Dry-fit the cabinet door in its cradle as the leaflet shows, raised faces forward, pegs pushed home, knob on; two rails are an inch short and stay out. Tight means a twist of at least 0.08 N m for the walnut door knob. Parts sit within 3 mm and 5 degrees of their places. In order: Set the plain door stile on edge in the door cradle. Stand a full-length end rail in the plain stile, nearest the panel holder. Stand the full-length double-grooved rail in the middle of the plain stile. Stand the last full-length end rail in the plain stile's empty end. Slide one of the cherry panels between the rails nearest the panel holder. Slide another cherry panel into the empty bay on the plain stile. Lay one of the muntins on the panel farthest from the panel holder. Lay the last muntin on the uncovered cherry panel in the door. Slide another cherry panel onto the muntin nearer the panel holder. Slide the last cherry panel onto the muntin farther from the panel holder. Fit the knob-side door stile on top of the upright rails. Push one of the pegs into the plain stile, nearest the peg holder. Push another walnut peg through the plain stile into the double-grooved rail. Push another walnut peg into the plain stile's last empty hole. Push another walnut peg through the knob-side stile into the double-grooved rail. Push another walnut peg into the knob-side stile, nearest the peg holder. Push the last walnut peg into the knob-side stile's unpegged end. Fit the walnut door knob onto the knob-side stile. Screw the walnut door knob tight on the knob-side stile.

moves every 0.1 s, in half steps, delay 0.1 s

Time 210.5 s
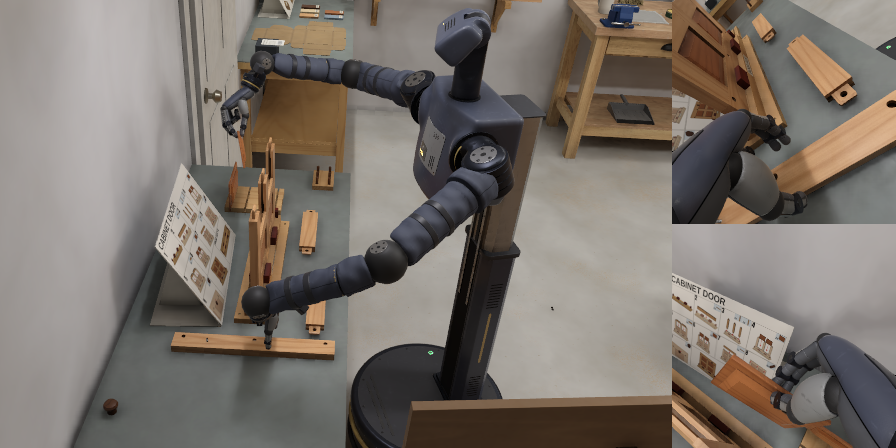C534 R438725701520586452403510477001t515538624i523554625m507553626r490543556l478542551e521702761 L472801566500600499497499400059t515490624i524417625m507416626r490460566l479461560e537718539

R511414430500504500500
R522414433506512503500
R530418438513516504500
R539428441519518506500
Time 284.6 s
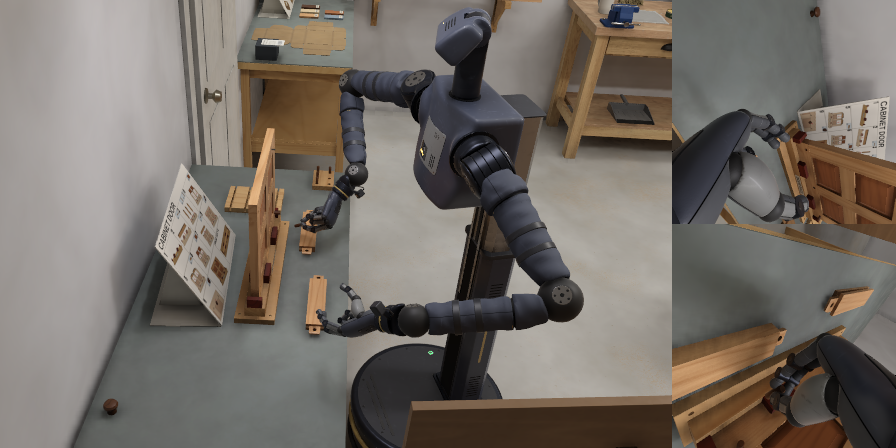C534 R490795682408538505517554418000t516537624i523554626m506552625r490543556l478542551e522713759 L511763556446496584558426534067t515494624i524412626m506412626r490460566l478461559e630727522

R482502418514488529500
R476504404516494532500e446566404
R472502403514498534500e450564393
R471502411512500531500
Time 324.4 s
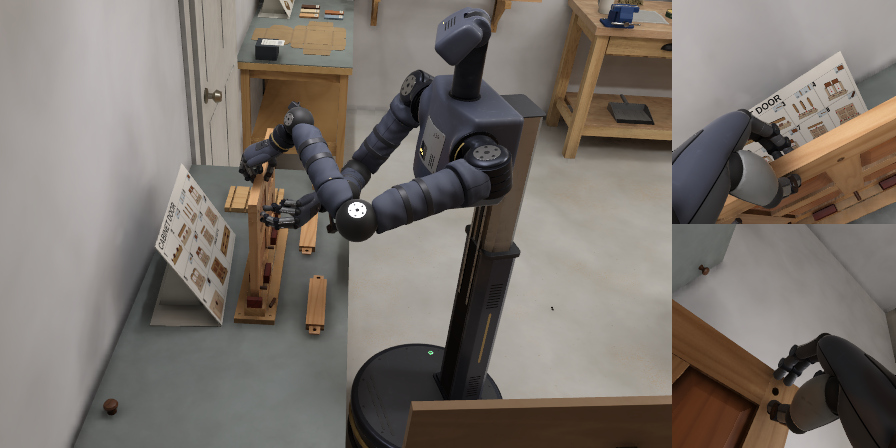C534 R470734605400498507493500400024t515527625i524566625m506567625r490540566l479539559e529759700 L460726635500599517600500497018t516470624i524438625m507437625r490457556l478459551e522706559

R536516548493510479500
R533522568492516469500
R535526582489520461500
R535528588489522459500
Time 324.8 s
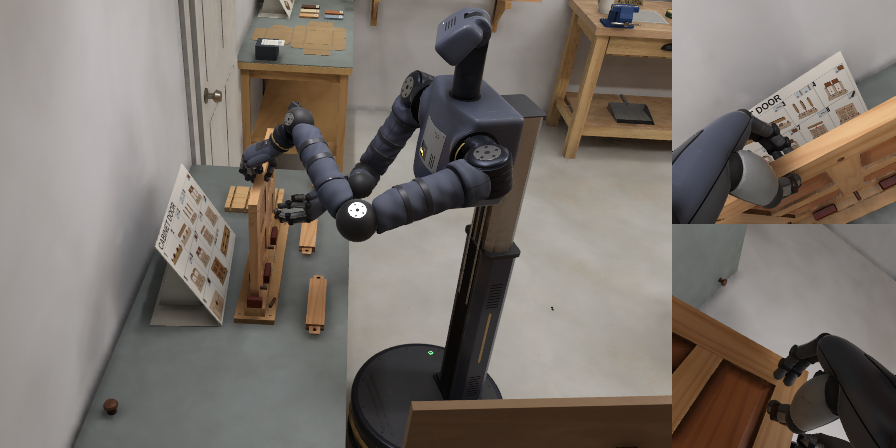C534 R478740620404521517482496402024t515528625i524566625m506566625r490540566l479539559e538763705 L460726635500599517600500497018t516470624i524438625m507437625r490457556l478459551e522706559

R532530591487524459500 Lt501489497i499508498
R521532588485524460500e539508535
R513532583483524464500e533504536
R507526568486520471500
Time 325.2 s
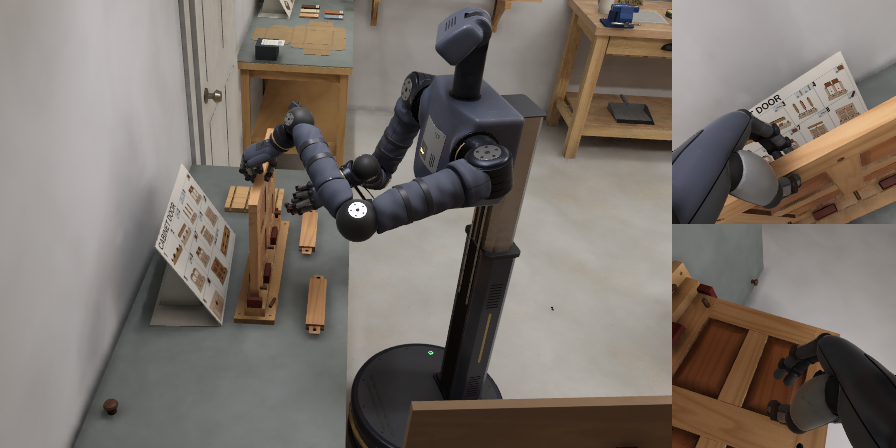C534 R483748639418550528464494407024t515528625i524566625m506566625r490540566l479539559e547765714 L460726635500599517600500497018t516470624i524438626m507437625r490457556l478459551e522706559

R505522552489516477500
R502518544492514481500
R500518546490514483500
R500524563487518477500
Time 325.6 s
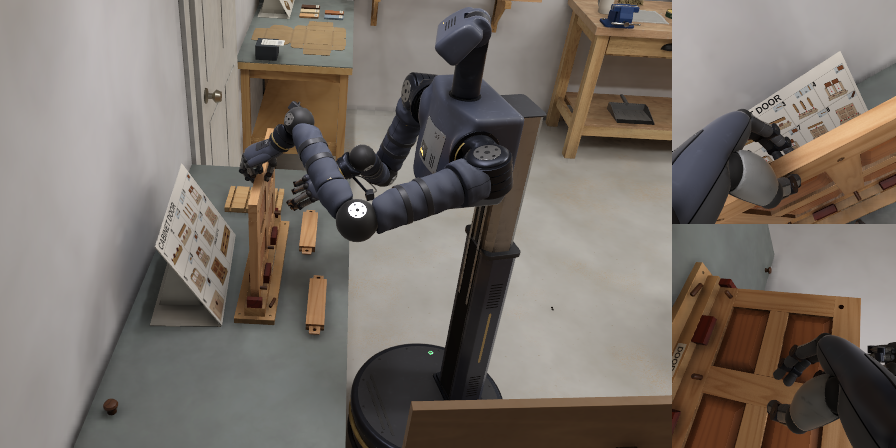C534 R484753651430564531453493412024t515528625i524566625m506566625r490540566l479539559e551765719 L460726635500598517600500497018t516470624i524438626m507437625r490457556l478459551e522706559

R498530581482524472500
R497534591480526470500
R496534597480528470500
R497534601480528472500
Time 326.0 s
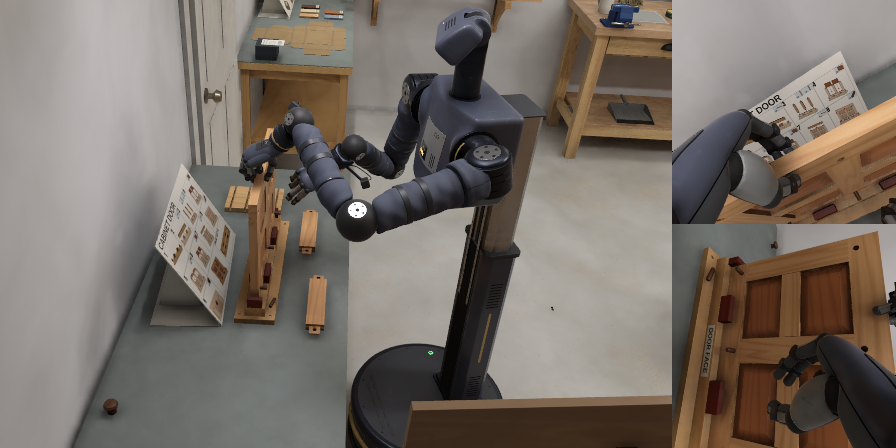C534 R484761670453582532436493423024t515528625i524566625m506566625r490540566l479539559e559763730 L460726635500599517600500497018t516470624i524438626m507437625r490457556l478459551e522706559

R499534601483528474500
R503530602483528476500
R507528602483528480500
R513526603488528483500e559478535
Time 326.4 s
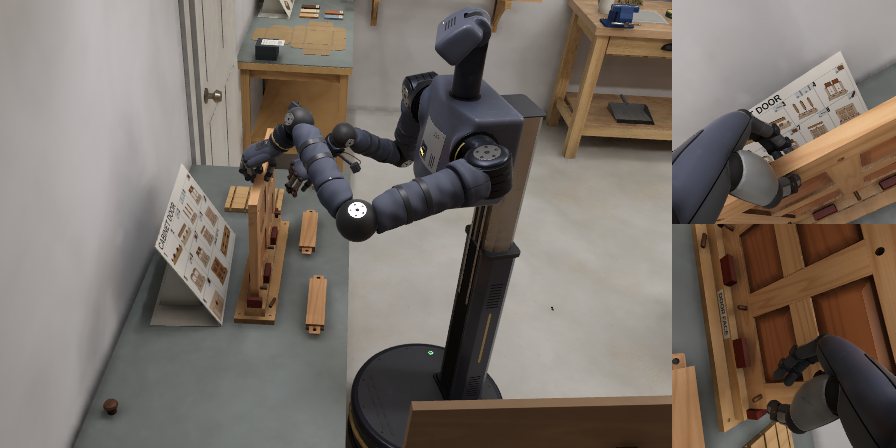C534 R485768693476593527421497439024t515528625i524566625m506566625r490540566l479539559e570758741 L460726635500598517600500497018t516470624i524438626m507437625r490457556l478459551e522706559

R517524603490526485500e560480527
R519522602490526487500
R521522602491526489500
R523524602491524491500
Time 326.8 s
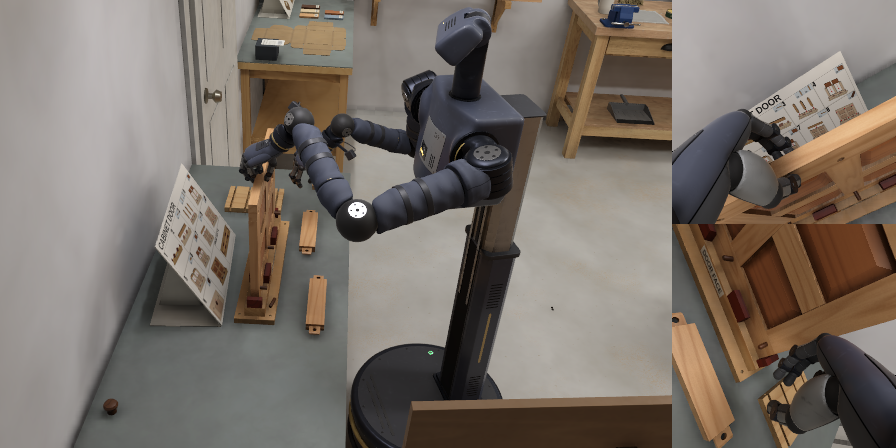C534 R490773715490597522410501456024t515528625i524566625m506566625r490540566l479539559e583753747 L460726635500598517600500497018t516470624i524438626m507437625r490457556l478459551e522706559

R523524600493524493500
R522522592493524495500
R518520580496522497500
R514516561498516498500
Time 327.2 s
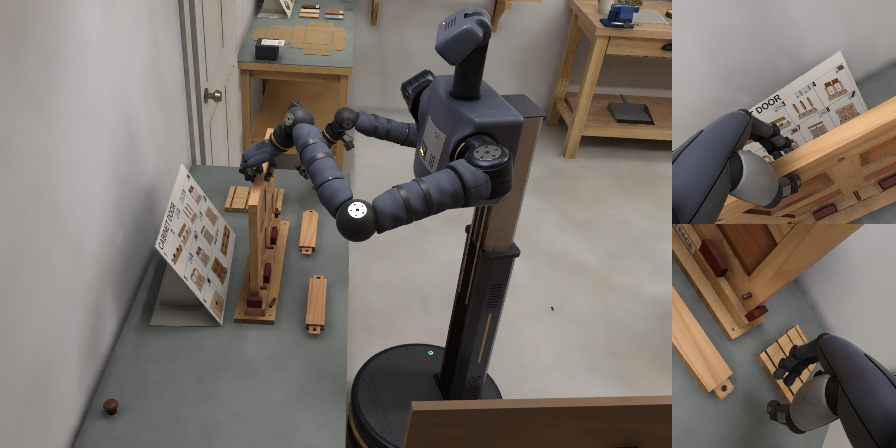C534 R494779735498598517404503473024t515528625i524566625m506566625r490540566l479539559e594749748 L460726635500599517600500497018t516470624i524438626m507437625r490457556l478459551e522706559

R512512545498512498500
R510512547496512499500
R511516557496514499500
R511524573494520501500
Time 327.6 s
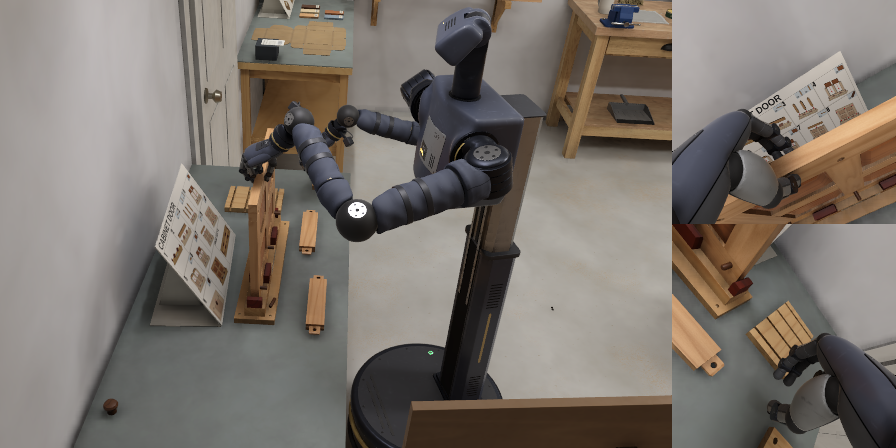C534 R497782747501599514402504482024t515528625i524566625m506566625r490540566l479539559e597748747 L460726635500598517600500497018t516470624i524438626m507437625r490457556l478459551e522706559

R511532589492524501500e509506489
R508540596490528501500
R504542596490528501500
R499542591490526503500
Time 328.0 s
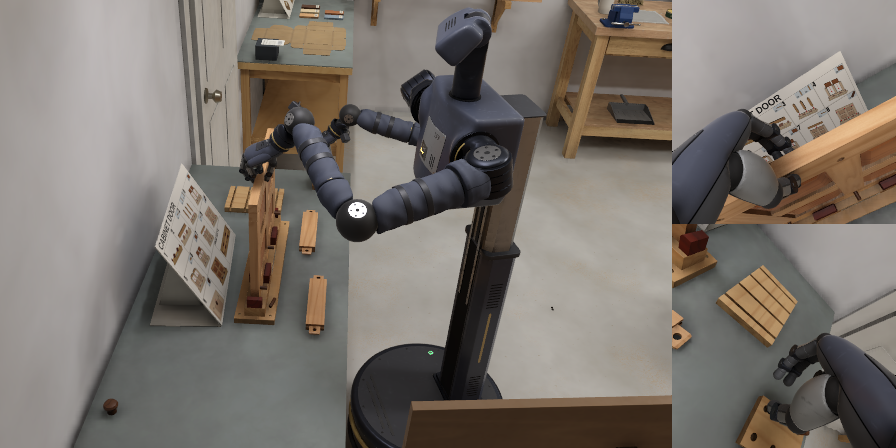C534 R498790767502600506400502502024t515528625i524566625m506566625r490540566l479539559e598749746 L460726635500599517600500497018t516470624i524438626m507437625r490457556l478459551e522706559

R498538579490524503500
R500530561494520503500
R499520542496512502500
R499510522498506502500
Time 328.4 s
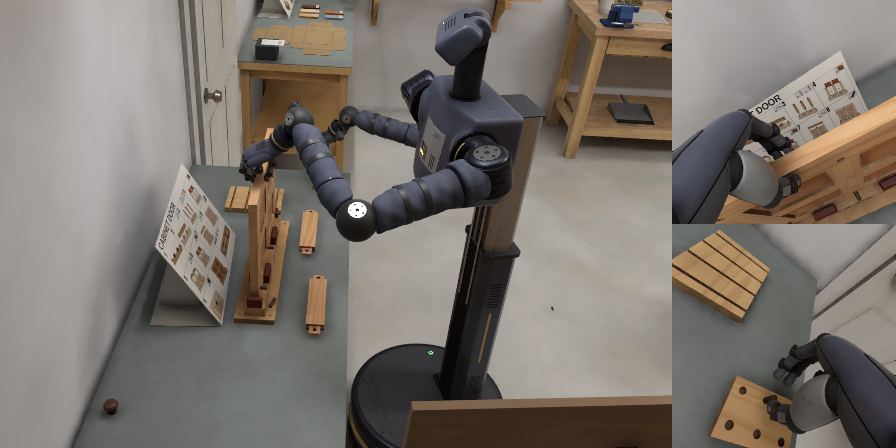C534 R498797781501600500401501516024t515528625i524566625m506566625r490540566l479539559e594750747 L460726635500599517600500497018t516470624i524438626m507437625r490457556l478459551e522706559

hold
hold
hold
hold
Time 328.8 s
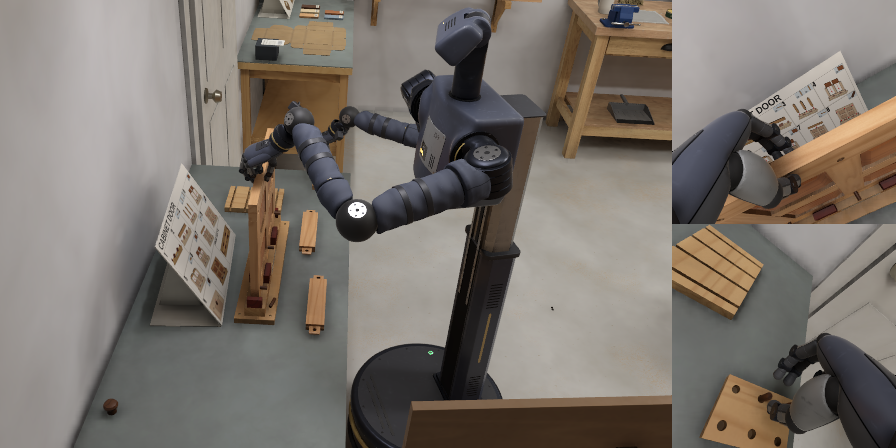C534 R498797782500600500402500517024t515528625i524566625m506566625r490540566l479539559e593750747 L460726635500599517600500497018t516470624i524438626m507437625r490457556l478459551e522706559

R504520499
R506536499502502500500
R504536501
R502526500 Lt500489497m499503499
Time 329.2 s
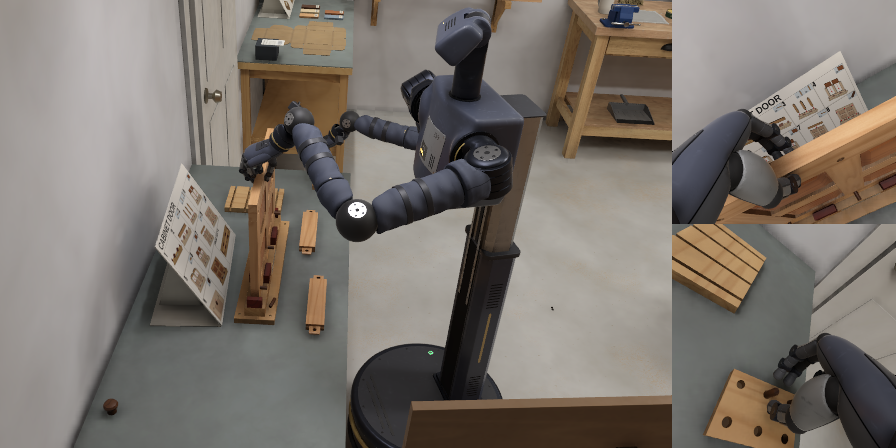C534 R498803782500600500402500518024t515528625i524566625m506566625r490540566l479539559e593752745 L460726635500599517600500497018t516470624i524438626m507437625r490457556l478459551e522706559

R502514500
R500504500
hold
hold
hold
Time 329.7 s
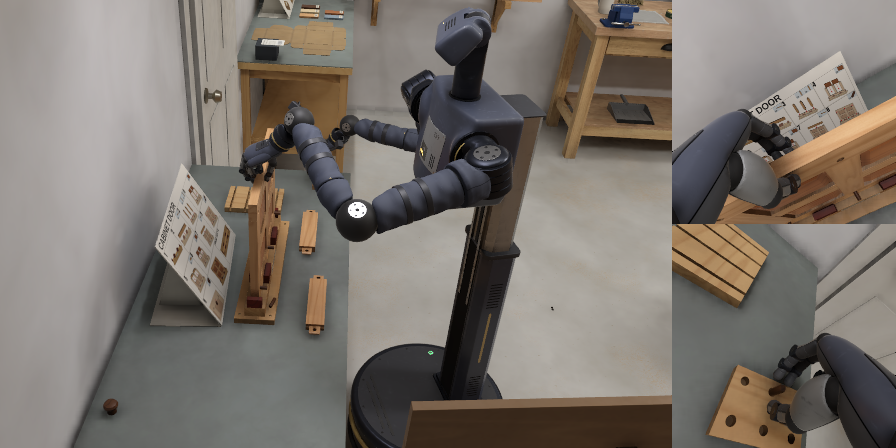C534 R498805782500600501402500518024t515528625i524566625m506566625r490540566l479539559e593752744 L460726635500599517600500497018t516470624i524438626m506437626r490457556l478459551e522706559

hold
R500498500
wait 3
Rt500505500i500496500m500495500
hold
Rt500505500i500496500m500495500
Rt500505500i500496500m500495500
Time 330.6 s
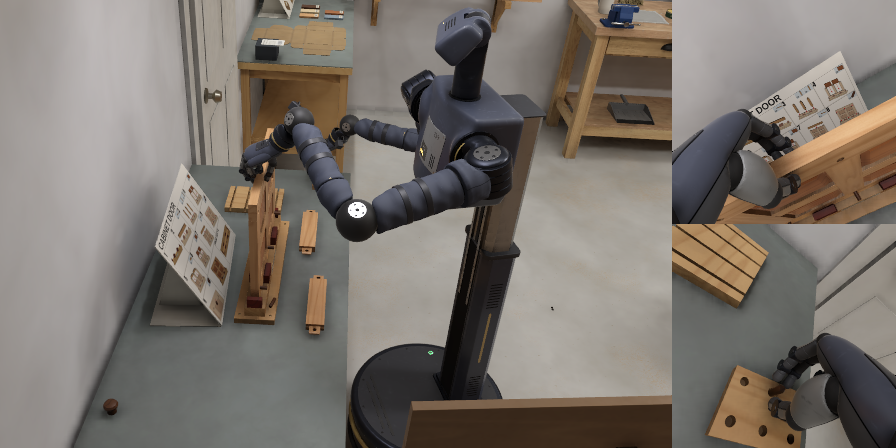C534 R498805782500600501402500518015t515532625i524562625m506562625r490540566l479539559e593752744 L460726635500599517600500497018t516470624i524438626m506437626r490457556l478459551e522706559

Rt500505500i500496500m500495500
Rt500505500i500496500m500495500
Rt500505500i500495500m500495500
Rt500505500i500496500m500495500
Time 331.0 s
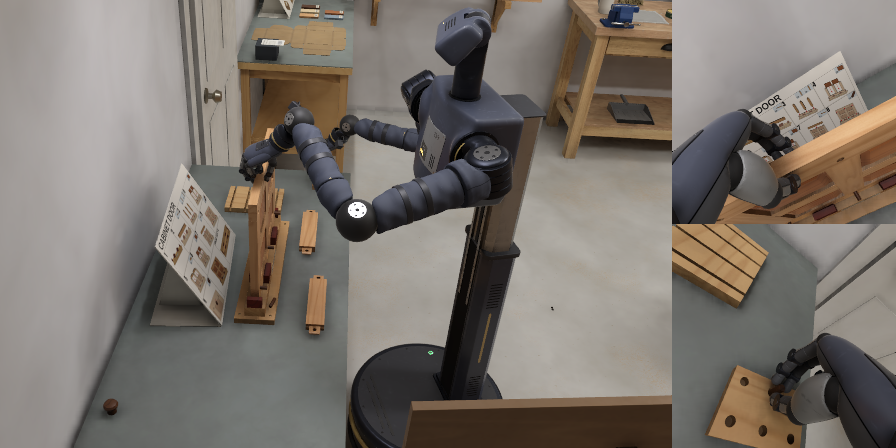C534 R498805782500600501402500518005t515537625i524558625m506556626r490540566l479539559e593752744 L460726635500599517600500497018t516470624i524438626m506437626r490457556l478459551e522706559

Rt500501500i500495500m500495500
Rt500505498i499499499m500499499
Rt501510496i499497498m500498498r500501498l500501498
Rt502514495i498496498m499497497r500500497l500500497
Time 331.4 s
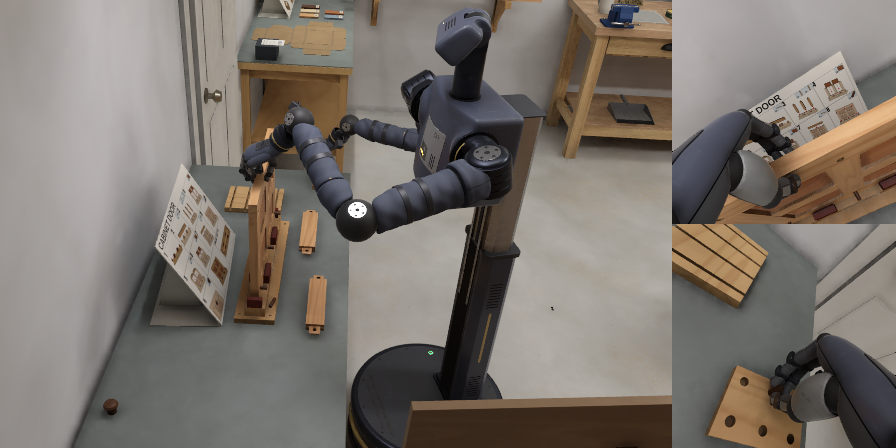C534 R498805782500600501402500518002t515539624i524557625m507554625r490540565l479539559e593752744 L460726635500599517600500497018t516470624i524438626m506437626r490457556l478459551e522706559

Rt501511496l501500497
Ri498493498m500496498r500500497l501501497
Rt501505498m500499500r500500497l501501498
Rl500500498
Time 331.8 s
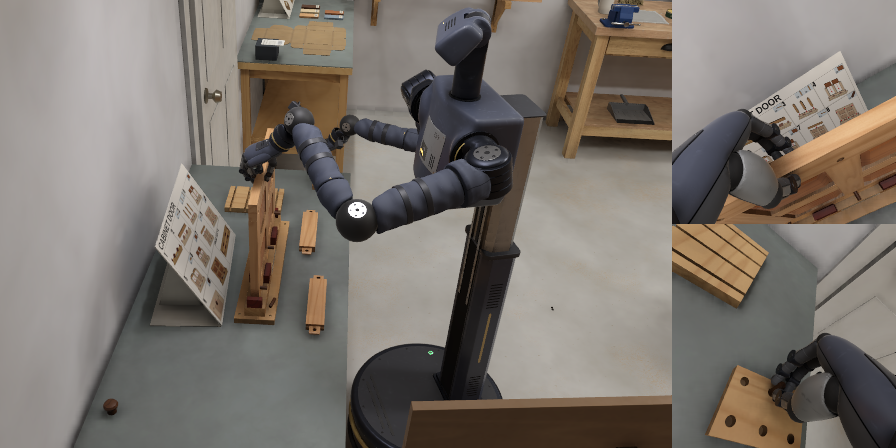C534 R498805782500600500402500518000t514541624i524558626m506551624r490540561l479540555e593752744 L460726635500599517600500497018t516470624i524438626m506437626r490457556l478459551e522706559

Rm500501500r500500497l500500498
R500490500l500500498
R500476500
R502464498m500501501r500501498l500501499
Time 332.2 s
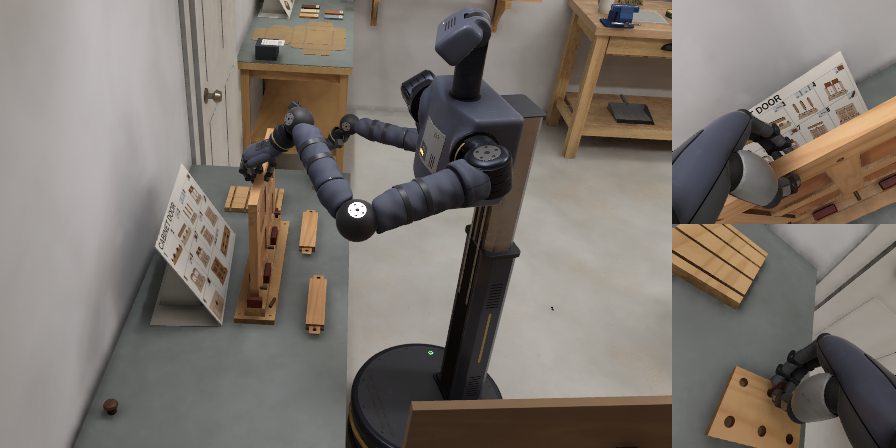C534 R498803782500600501402500518000t514541624i524558626m506552624r490540559l479540553e594752745 L460726635500599517600500497018t516470624i524438626m506437626r490457556l478459551e522706559

R501458492502500498500
R497458478503498496500
R494462456509498491500r499501499l500501499
R491464433514500486500
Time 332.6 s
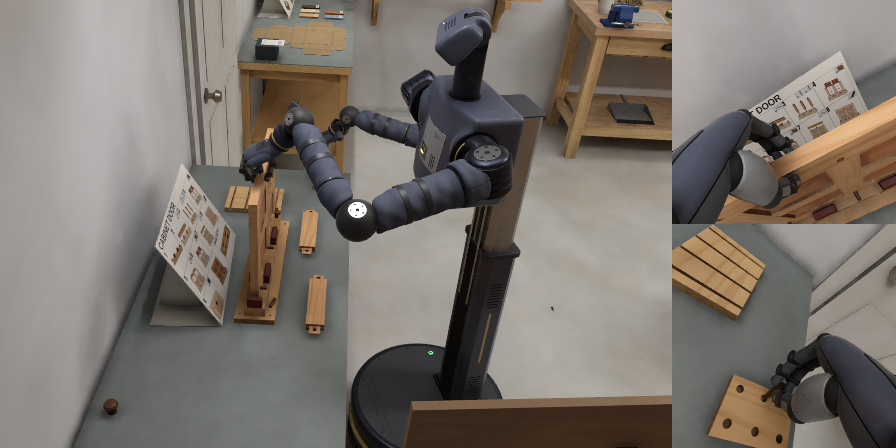C534 R498794777504600504402503518000t514541624i524558626m506552624r490541557l479541552e595750746 L460726635500599517600500497018t515470624i524438626m506437626r490457556l478459551e522706559

R489462415516498484500t502507498i499492497m501500500r499501499
R488458405520498483500t502508498m500499500r500502499
R485458401523500487500t502509498i498491497e467516492
R485460401525500493500t502509497e460520487
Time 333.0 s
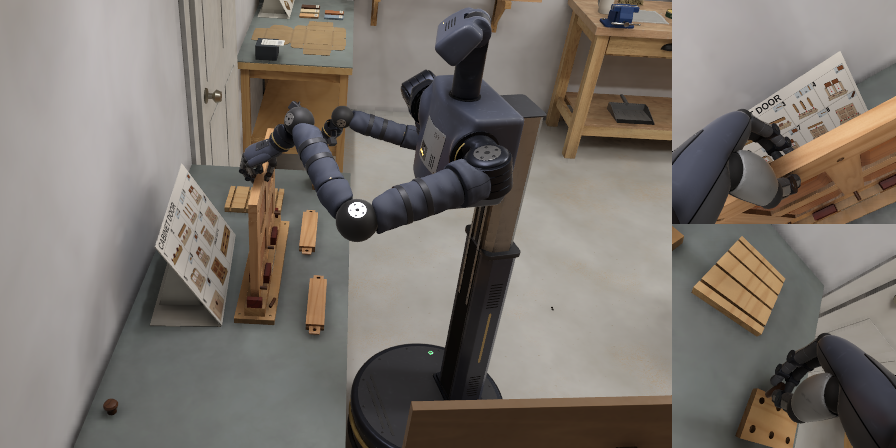C534 R496785757515597520402511518000t514541624i524557625m506552624r490543556l478542551e590753745 L460726635500599517600500497018t515470624i524438626m506437626r490457556l478459551e522706559

R483462399528500498500t502510497i498491497
R484464403529500504500
R484466409528500511500
R486470425522500513500
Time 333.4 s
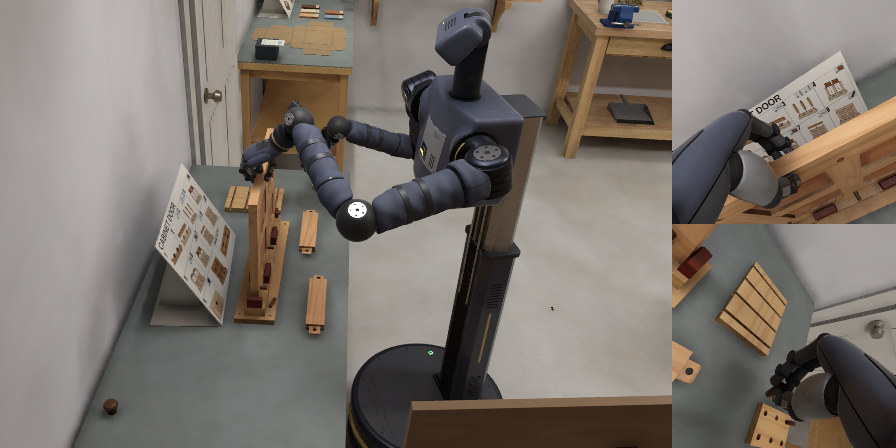C534 R493777737511591540402503520000t514542624i524557626m506552625r490543556l478542551e582758740 L460726635500599517600500497018t515470624i524438626m506437626r490457556l478459551e522706559

R491478443516498514500
R492484453512498515500
R494482452512498517500t503507498
R492476440513496523500t503505498i498492497m500501500
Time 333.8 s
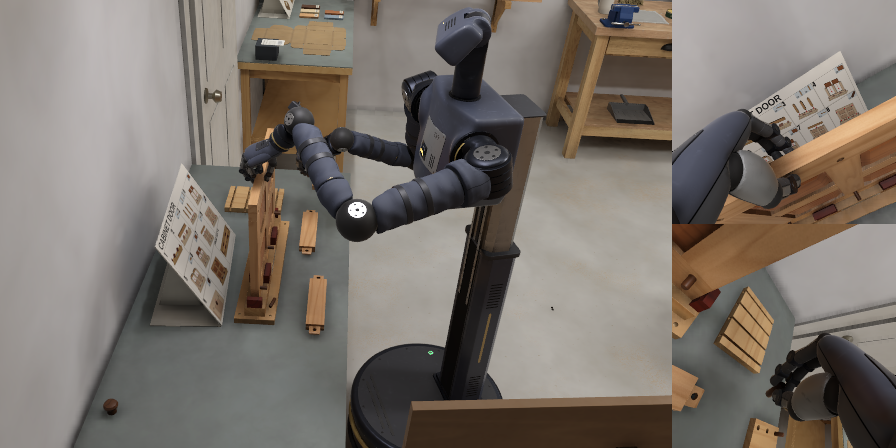C534 R490772725500587550402489519000t514542624i524557626m506552625r490543556l478542551e578761735 L460726635500599517600500497018t515470624i524438626m506437626r490457556l478459551e522706559

R492468422512494531500
R493462412511492539500t503506498e502512469
R493458410510488545500e507510475
R495456410508486549500t503508498m501500501e511508476
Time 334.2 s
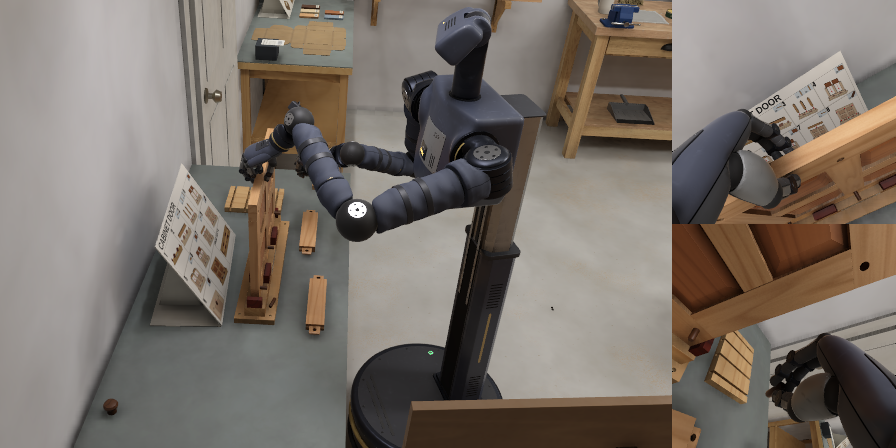C534 R488763707473578556409460511000t514541624i525556625m506552624r490543556l478542551e579764729 L460726635500599517600500497018t516470624i524438626m506437626r490457556l478459551e522706559

R496456408505484552500t503509497i497491496m501499500e510508481
R495456410501480552500m500499500
R495458414496478551500
R495458416494476549500i498491497
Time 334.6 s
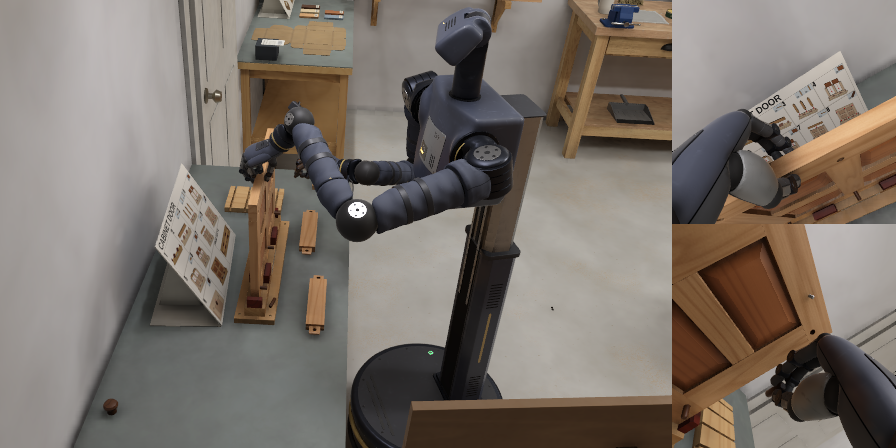C534 R486753687438560550430428500000t514541624i524557625m506551624r490543556l478542551e580765725 L460726635500599517600500497018t515470624i524438626m506437626r490457556l478459551e522706559

R494460418494474549500e478500505
R492462420492472549500e465500508
R490464425490472548500i498490496e459500507
R491466427488470546500
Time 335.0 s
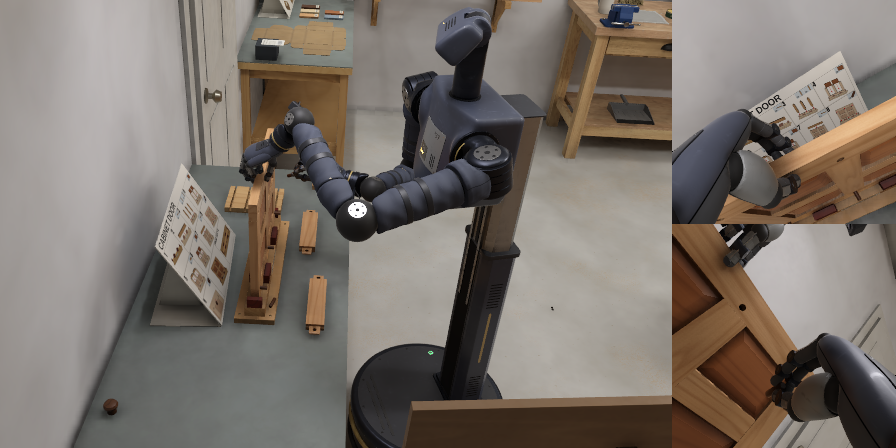C534 R484743668412535532462408495000t514541624i524557626m506551625r490543556l478542551e574766725 L460726635500599517600500497018t515470624i524438626m506437626r490457556l478459551e522706559

R489468429487468544500
R490472437489470540500
R489476445490474534500
R485482460493480525500t504508498i498492497m501501501
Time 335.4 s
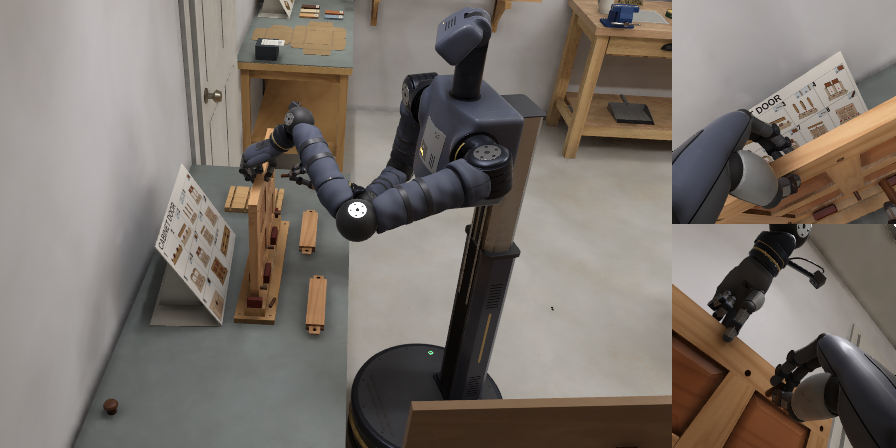C534 R481735653401508509492400498000t514541624i524556625m506551625r490543556l478542551e562766724 L460726635500599517600500497018t515470624i524438626m506437626r490457556l478459551e522706559

R475488477496488515500t503507498i498493498
R477494491497494506500t503506498m500502501
Rm500501500
hold
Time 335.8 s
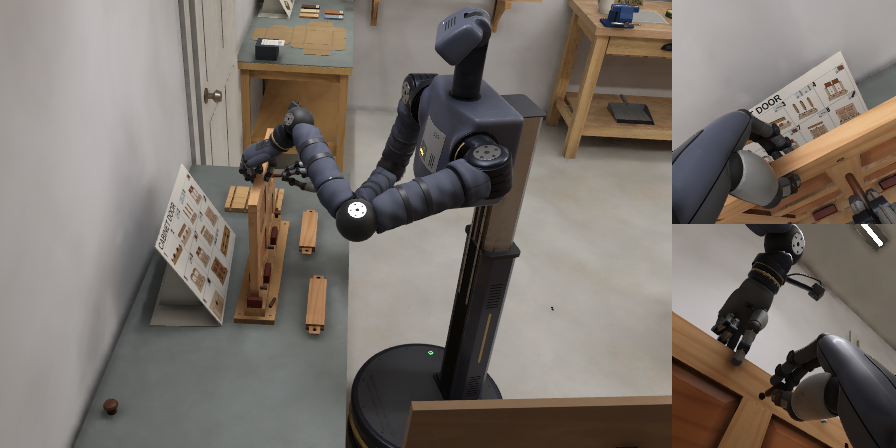C534 R477733650400501503499400501000t515541624i524557626m506552625r490543556l478542551e557765723 L460726635500599517600500497018t515470624i524438626m506437626r490457556l478459551e522706559

hold
hold
R498502500501500508500
R498504502502498516500
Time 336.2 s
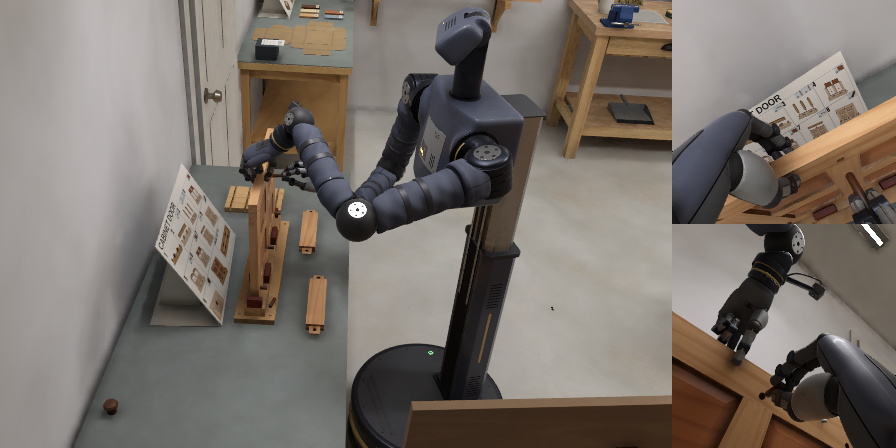C534 R477733650400498503502400500000t515541624i524557626m506552625r490543556l478542551e556765723 L460726635500599517600500497018t515470624i524438626m506437626r490457556l478459551e522706559

R498504502500498514500
R498504500499498508500
R500502500501500504500
hold
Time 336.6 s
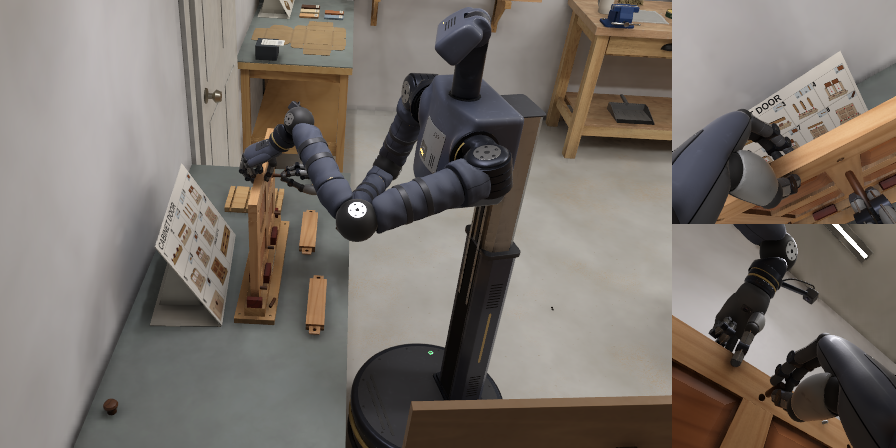C534 R477734650400491502509400500000t515541624i524557626m506552625r490543556l478542551e554764724 L460726635500599517600500497018t515470624i524438626m506437626r490457556l478459551e522706559

hold
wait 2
R494500499
R490500499500498502500
R488500502
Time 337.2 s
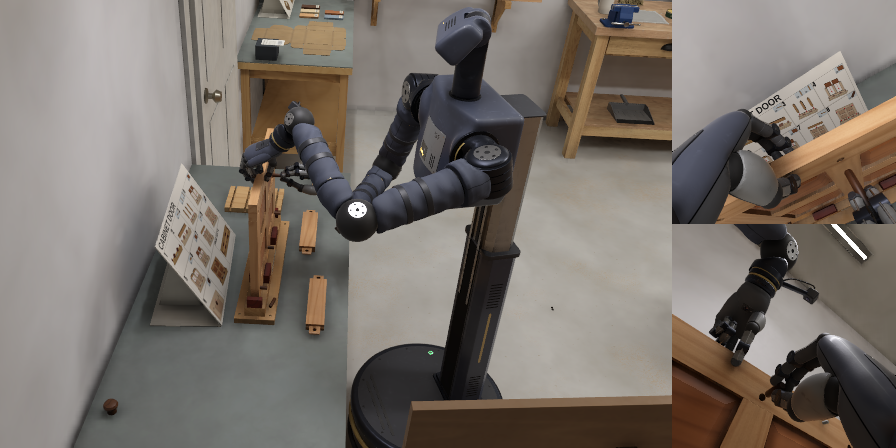C534 R476734650400490501510400500000t515541624i524557626m506552625r490543556l478542551e553764724 L460726635500599517600500497018t515470624i524438626m506437626r490457556l478459551e522706559

R490502501
R490502499
R492500499
R492498501
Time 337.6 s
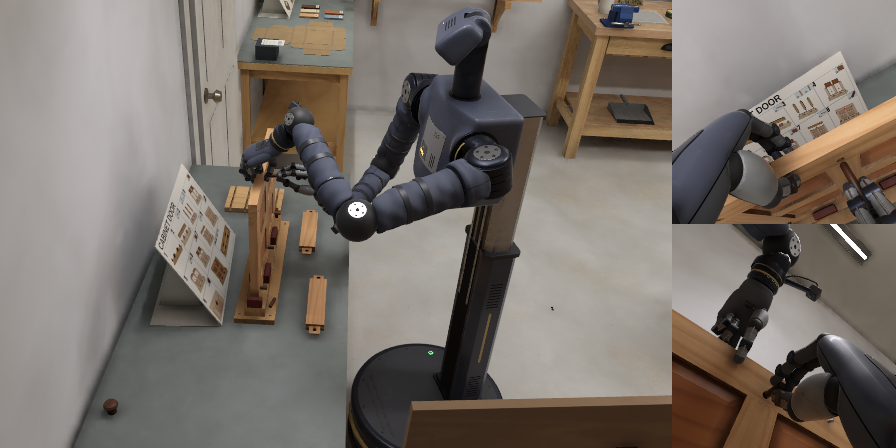C534 R473734650401490501510401500000t515541624i524557626m506552625r490543556l478542551e552764724 L460726635500599517600500497018t515470624i524438626m506437626r490457556l478459551e522706559

R492500501
R492500499
R492500499
hold
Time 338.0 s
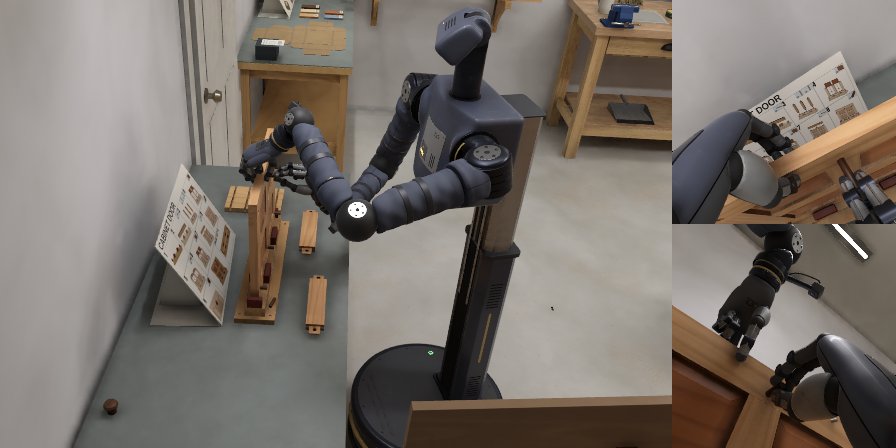C534 R471734650401490501510401500000t515541624i524557626m506552625r490543556l478542551e551764723 L460726635500599517600500497018t515470624i524438626m506437626r490457556l478459551e522706559

hold
hold
R498500500
R494500501
R492498501
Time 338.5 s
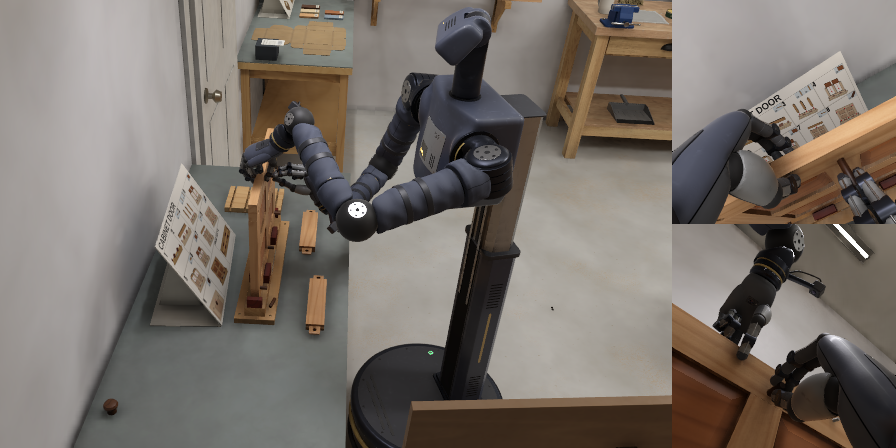C534 R471734650401490501510400500000t515541624i524557626m506552625r490543556l478542551e551764723 L460726635500599517600500497018t515470624i524438626m506437626r490457556l478459551e522706559

R492498501500500502500
R492500499
R492500499
R490500499
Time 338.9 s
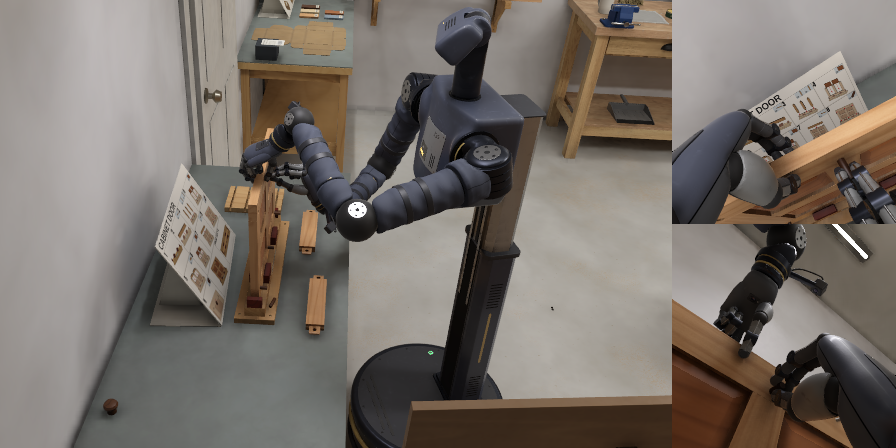C534 R469734650401489501511401500000t515541624i524557626m506552625r490543556l478542551e549763723 L460726635500599517600500497018t515470624i524438626m506437626r490457556l478459551e522706559

R490500501
R494498501
hold
Rt503507497i498491496
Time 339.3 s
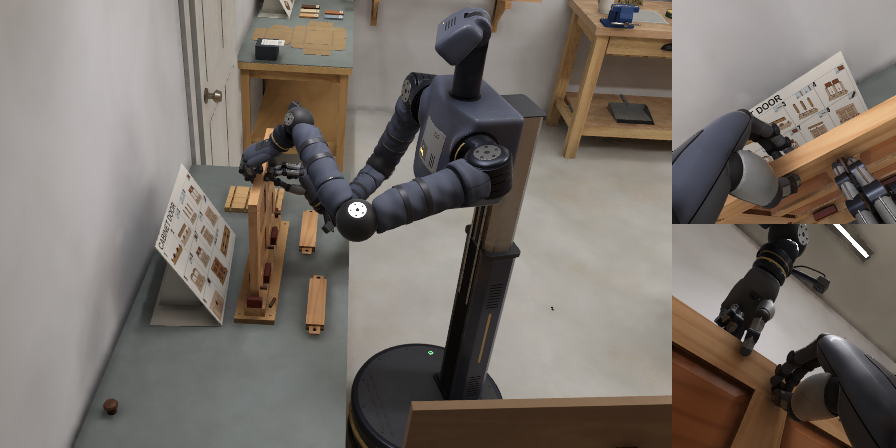C534 R468734650401489501511401500000t515541624i524557626m506552625r490543556l478542551e549763723 L460726635500599517600501498018t516470624i524438626m506437626r490457556l478459551e522706559

Rt503508497m500500501
Rt503509497i497491496m500499500
Rt501505499i498496499m500501500
Rt500500501i500500501m500501499
